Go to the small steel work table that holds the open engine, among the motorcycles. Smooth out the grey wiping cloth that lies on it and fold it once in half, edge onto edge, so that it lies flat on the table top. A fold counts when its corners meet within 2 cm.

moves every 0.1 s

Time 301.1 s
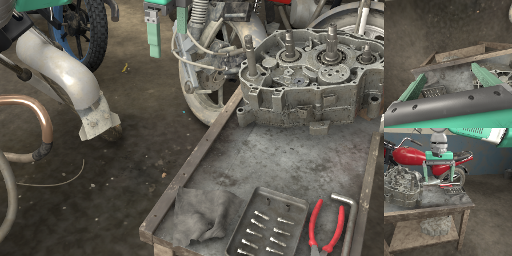C537 R490596448500600500541500591110e432544384

hold
B500505500
B500518500
B500534500
B501546500
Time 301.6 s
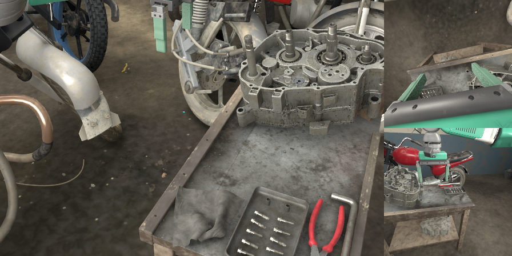C537 R493597456500600500541500591110e434544390

B501551500
B500548500
B500538500
B500523500
hold
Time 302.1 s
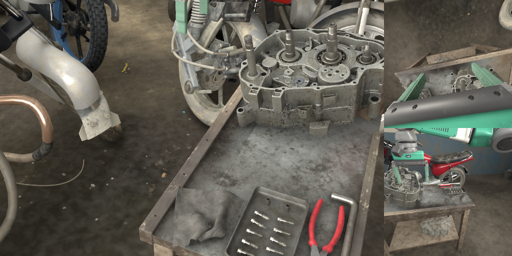C537 R502596475500600500541500591110e444544410

hold
hold
hold
hold
hold
R500498484500490500460
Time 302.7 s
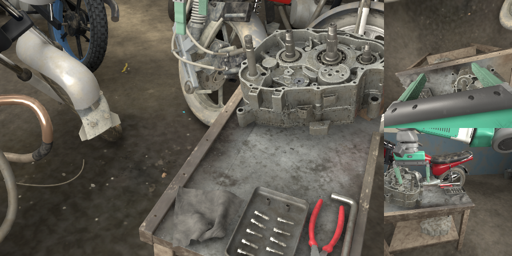C537 R502596474500600500541500591110e444544410

R500496468500479500460
R501495455500472500460
R500495454500471500460e489484466
R500495453500470500460e488481465
R500494451500470500478
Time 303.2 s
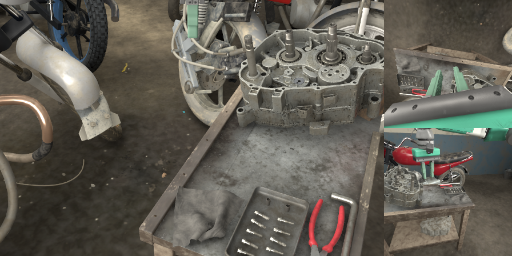C537 R502594454500600500498500600019e438538395

R501494452500469500500
R501495452500469500500
R500495452499469501500
R500494453499470501500e487478475
R501494452500469500500e487477476
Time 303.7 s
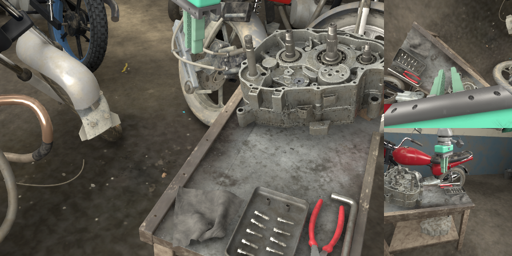C537 R502591430500600500448500585016e431528381

R501494452500469500500e486478478
R500494453500469500500e486480481
R500494453500469500500e486481483
R501494452500470500500e487481484
R501495453500470500500e488482486
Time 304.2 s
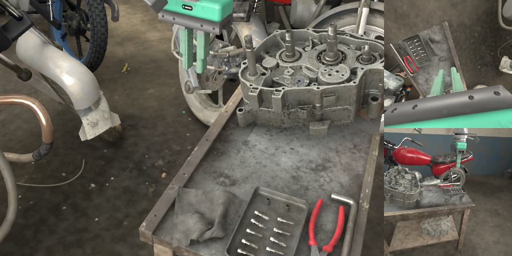C537 R502589408500600500414500551016e424518371

R501495460500474500500
R500496468500479500500
R500498482500488500500
hold
hold
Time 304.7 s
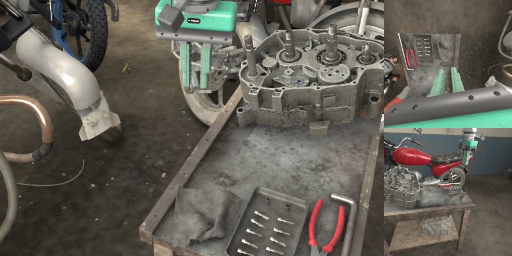C537 R503587392500600501402500518016e421513368

R500500501499500500500
R500500500
hold
R500501500
R500505500e499504500
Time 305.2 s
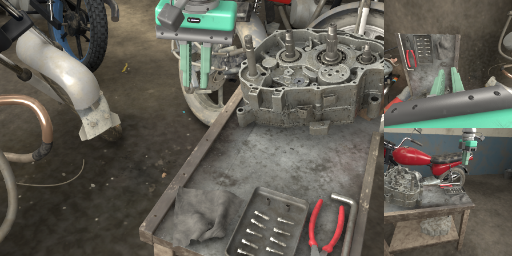C537 R503587392500600500402500518016e421513368

R500510500e499509500
R500515500e499515499
R500519500e499519499
R500523500e499523500
R500526500e499524501
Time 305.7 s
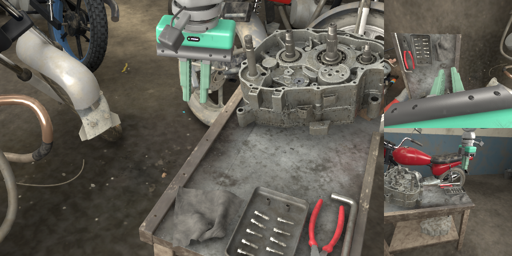C537 R503595392500600500402500518016e421521368

R500527500e499524501
R500522500e499521500
R500520500e499521500
R500519500e499520499
R500521501e500521499
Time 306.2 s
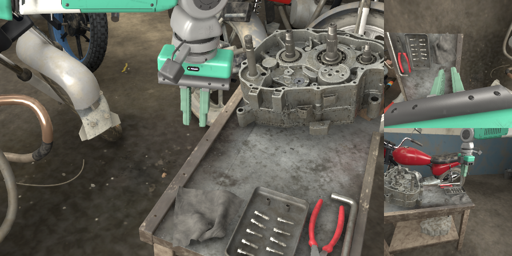C537 R503607393500600500402500518016e421532368

R500524500e500523500
R500524500e500523500
R500524500e499524500
R501521500e499523499
R500524500e499524500
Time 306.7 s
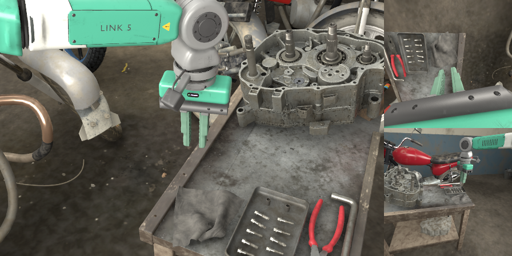C537 R503618393500600500402500518016e421544368

R500523500e499522500
R500522500e499521500
R500519500e500520499
R500522500e499522499
R500524500e499525500
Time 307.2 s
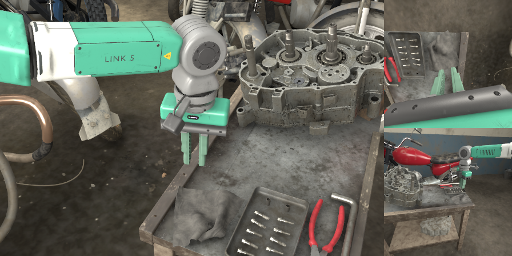C537 R503630392500600500402500518016e421555368

R500523500e499524500
R500523500e500523500
R500524500e500523500
R500522500e500522500
R501521500e499522500
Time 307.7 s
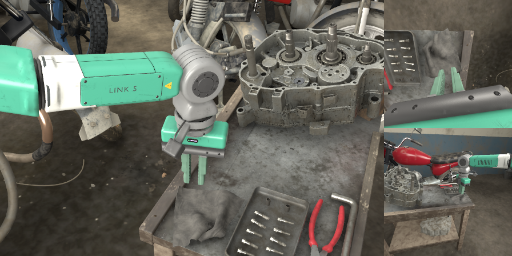C537 R503641393500600500402500518016e421567368

R500519500e499520499
R500516500e499519498
R500510500
R500505500
R500502500
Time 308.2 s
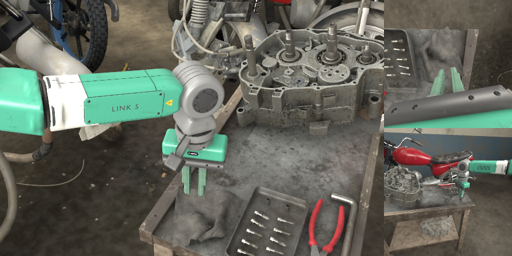C537 R503648393500600500402500518016e421574368

hold
hold
hold
R502512503
R504522506500500499500
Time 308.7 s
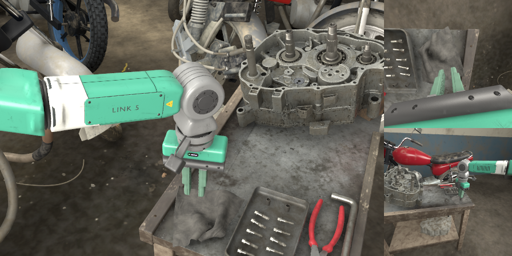C537 R503649393500600500402500518016e422575368

R504525507
R502520504
R501512501
hold
hold
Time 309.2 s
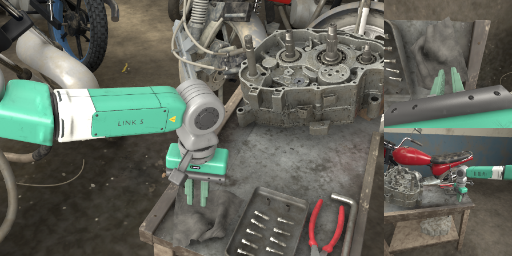C537 R504658395501600500402501518016e423580371

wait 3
R500501500
R500503500
R500505500
R500505500
R500505500
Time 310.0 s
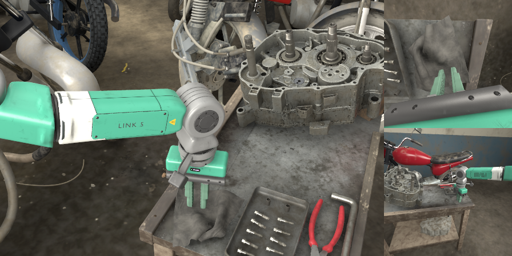C537 R504660395500600500402501518016e423580371

R500505500
R500505500
R500500500500500500497
R499500500500500500509
hold
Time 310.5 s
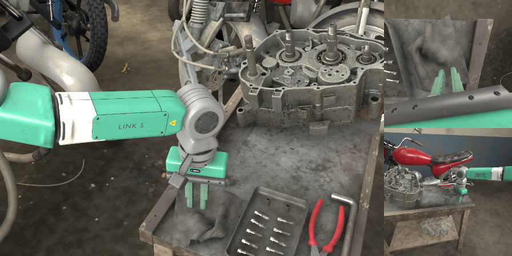C537 R504660395500600500402500518015e423581371

hold
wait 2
R501500503
R505501510500502500500
R510501519500504500500
R514501528500505500500
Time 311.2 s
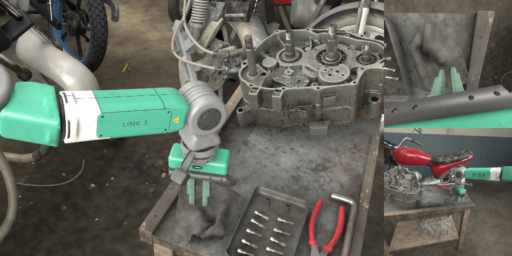C537 R506660398500600500402500521016e425581373

R516501534501506500500
R517501537501507500500
R518501537500507500500
R518501536500506500500
R519501535500506500500
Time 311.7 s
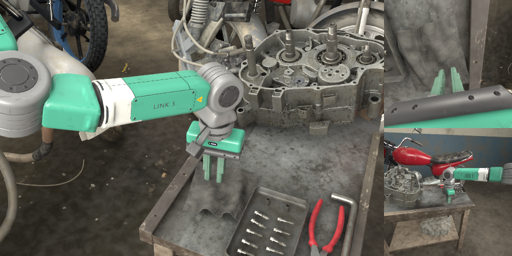C537 R514660416500600500405500531016e436584381

R519501534500505500500
R520501535500504500500
R520501535500504500500
R522501532500504500500
R527501527500503499500
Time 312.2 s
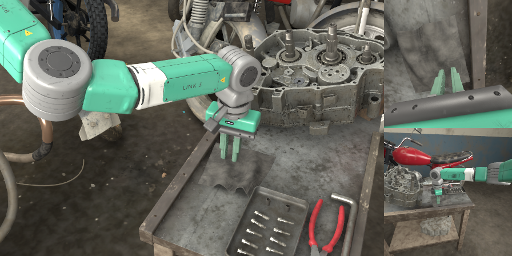C537 R524660432499600500408500539016e449585394

R532501517500503499500
R535501503
R536501491
R536501485
R532501485
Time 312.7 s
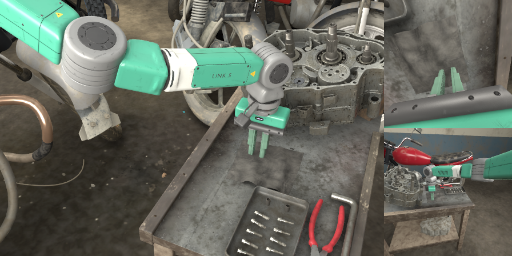C537 R541660434500600500409500541015e461582409

R525500489
R516500492
R510501494
hold
R502501498500500500500
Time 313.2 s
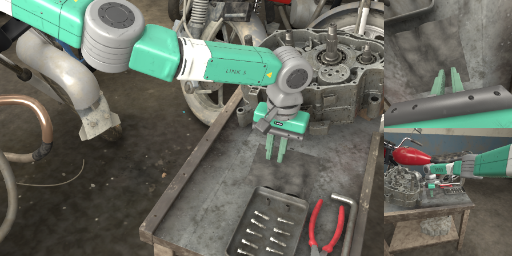C537 R549660430500600500409500541016e466578419

hold
hold
hold
R498491499
R497482495
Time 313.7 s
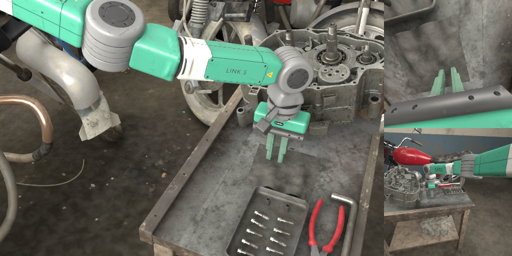C537 R549659430500600500409500541016e466578419

R491483482500499499500
R485492469500498499500
R479501462499497499500
R480504465e479504467
R487507477
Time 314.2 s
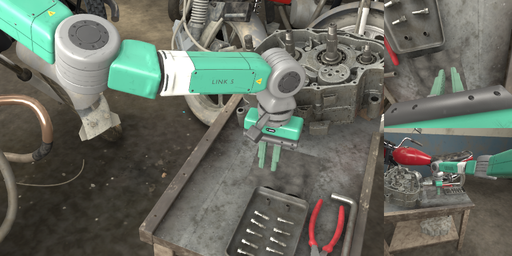C537 R543655418502600499408502538016e458579402

R494511489
R498513497
R499512500
R500507499
hold
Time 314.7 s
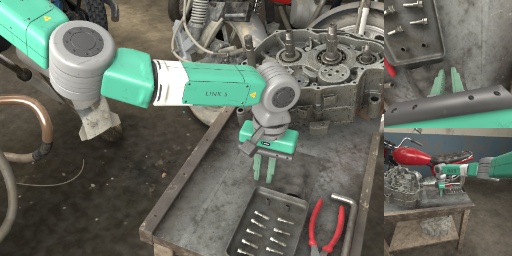C537 R540660413501600499408502538016e456581401

hold
hold
R496503502500499500540
R489503505500499500540
R483503507500500500540
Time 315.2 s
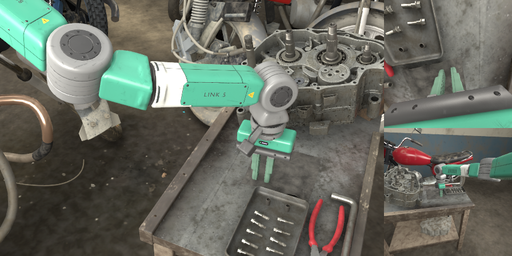C537 R538660414501600499407502537015e455582400

R479503508500500500540
R483504507500500500540
R488504505500500500540
R493504503500500500540
R495504502500500500540
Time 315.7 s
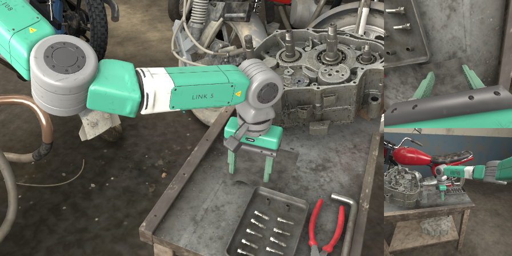C537 R533660416502600499407502538076e450584395

R497504501500500500537
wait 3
R499504501
hold
hold
R497493504
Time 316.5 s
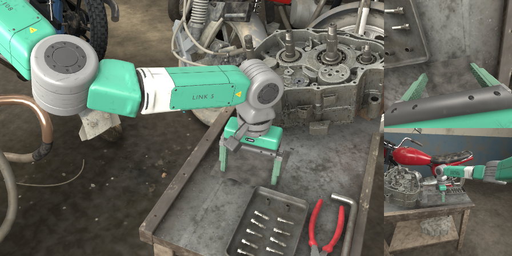C537 R533660417501600500407501538103e450584395

R495484509
R492483521499502498500
R490489531
R488494534500502499500
R490496527e500501501
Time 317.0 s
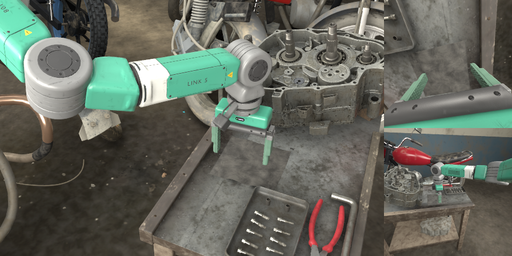C537 R528654428503600499408503540104e448585393

R495498514500501500500
R498499506
hold
hold
hold
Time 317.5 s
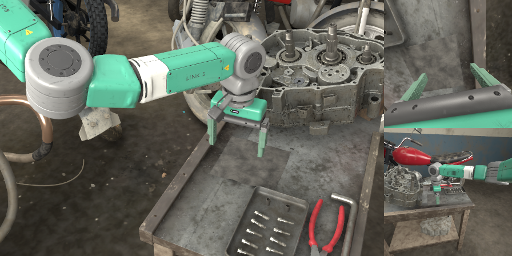C537 R527654431503600499409503541104e448585393

R497502501500500500460
R493503503500500500460
R490503504500500501460
R490503504500501501460
R491504504501501501463
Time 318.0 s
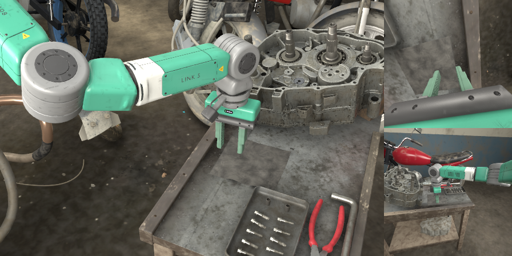C537 R524655433502600499409502541038e447586392

R492506503
R494508502
R497510501
R498512501
R499511500
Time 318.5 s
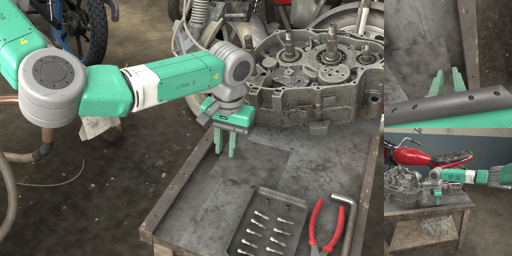C537 R521660434501600500409501541021e445589393

R500507500
hold
hold
hold
R500502500500500500493
hold
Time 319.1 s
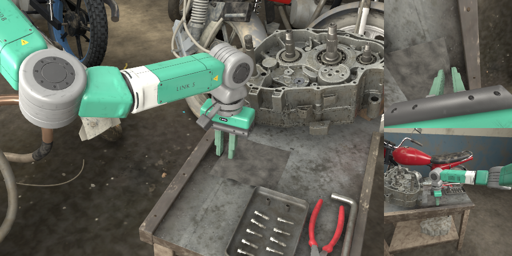C537 R521660434502600499409502541015e445590393

R499502500500500500494
hold
R498502500500500501497
hold
R499502500500500500497
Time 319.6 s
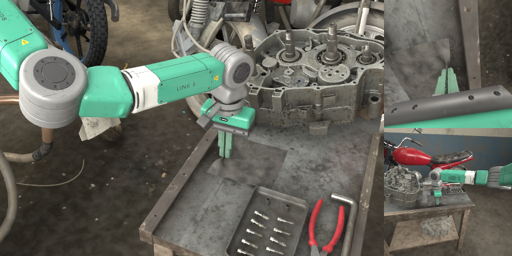C537 R521660434502600499409502541003e445590393

R499502500500500500500
hold
R499502500500500501504
hold
R499502500500500500500
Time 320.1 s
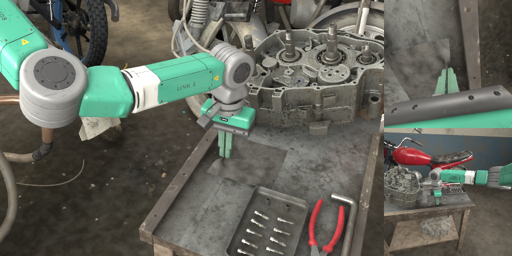C537 R521660434501600499409502541003e445590393

hold
hold
hold
R502492499
R506482497
R514475494501500501500
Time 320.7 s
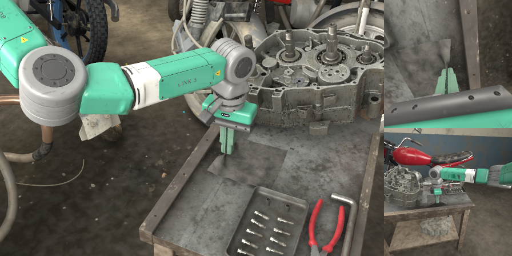C537 R523656433502600499409502541003e445588393

R518476492501500502500e514482502
R514484494
R507492497
hold
hold
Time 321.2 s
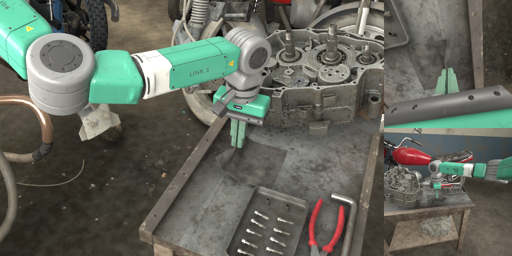C537 R527650431500600500409500541003e450583393

hold
hold
hold
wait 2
R512497495
R525495489500501500500
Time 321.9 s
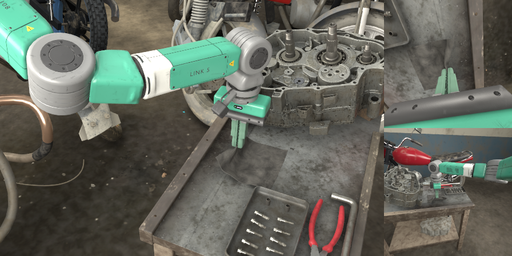C537 R528650430500600500409500541003e450583394

R534498486
R535505485
R529514487
R523519490
R515520494
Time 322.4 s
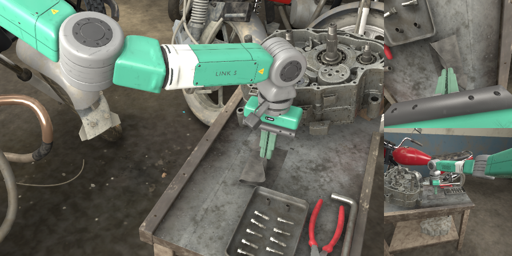C537 R543652424499600500409499542003e460579406

R509517496
R504511498
R502506499
hold
hold
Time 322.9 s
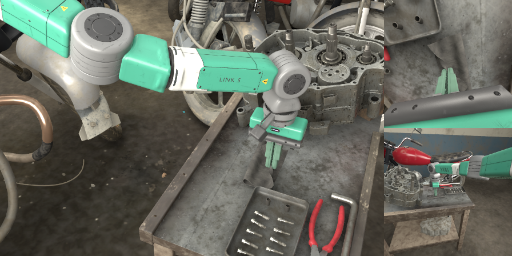C537 R546659423500600500409500542003e463580411

hold
hold
R500500499500500500511
hold
R500499500
hold
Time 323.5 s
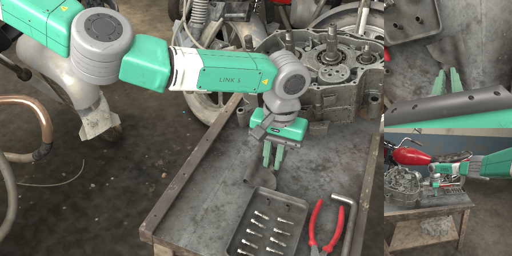C537 R546659423500600500409500542014e463580411

R499493500
R499482500
R498474501500509500500e497490486
R495474503500524500500e496491484
R492480504500537500500
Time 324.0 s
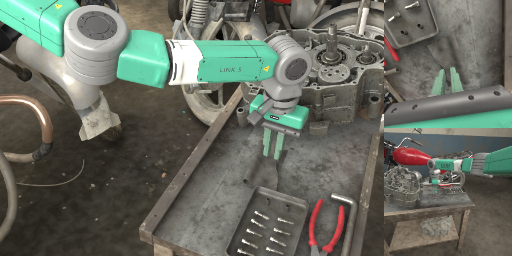C537 R546651423500600500413500549014e461577406

R491487504500542501500
R492493504501542501500
R494496503501542500500
R494498502500543500500e494506496
R493500503500543500500e495507497
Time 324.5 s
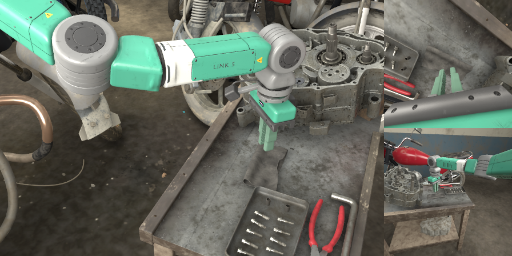C537 R541646425500600500474500597014e458580402

R494500504500542500500e495507498
R494501503500543500500e495508499
R495505502500535500500
R496510502500519500500
R497512502
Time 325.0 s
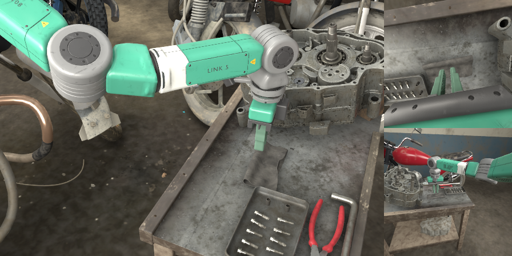C537 R539648426500600500534500594014e456584402

R498509501
R499505500500500500500
hold
R500500500
hold
hold
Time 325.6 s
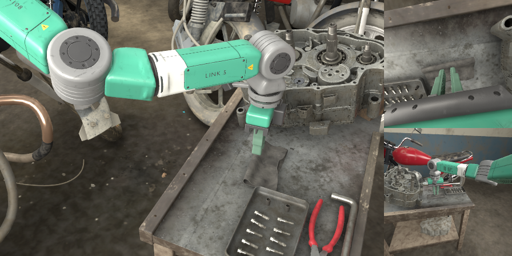C537 R538650426500600500535500594014e455585402

R500505500500500500540
R500510500500500500540
R500513500500500500540
R500512500500500500537
R499513500500501500500
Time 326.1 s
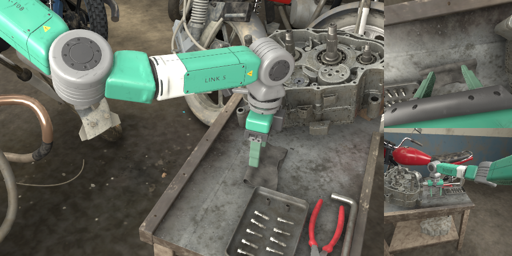C537 R538654426500600500535500594074e455586404

R499513501500502500500
R498512501500503500500
R498511501500503500500
R498507501500502500500
hold
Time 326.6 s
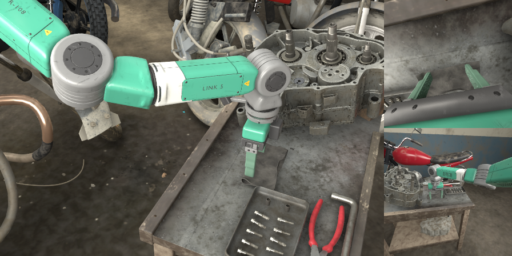C537 R537660427500600500538500592080e454589405

hold
hold
R500501500
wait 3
R500491500
R499479500
R495465499
R489458499e493490480
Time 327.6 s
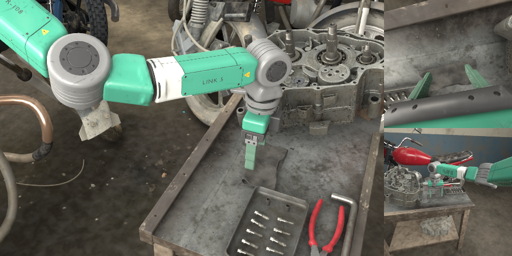C537 R537653427500600500539500592080e454587403

R482453499e490490476
R479454498e488492477
R480462499e490494482
R485472500
R491483500
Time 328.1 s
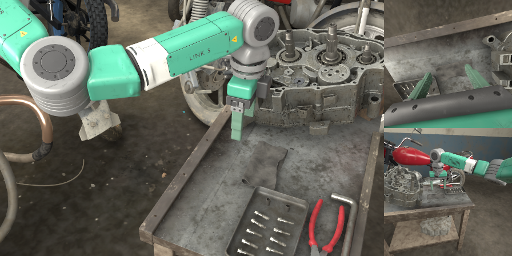C537 R528633426501600500538500592080e449584393

R496492500
R498498500
hold
hold
R500500500
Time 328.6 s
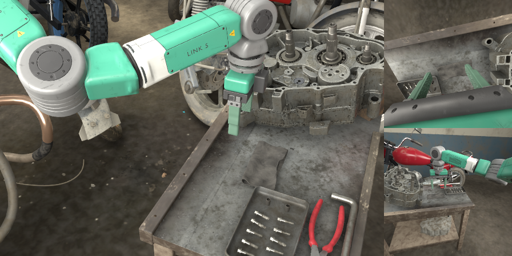C537 R527630426500600500539500592080e448583392

hold
hold
hold
hold
hold
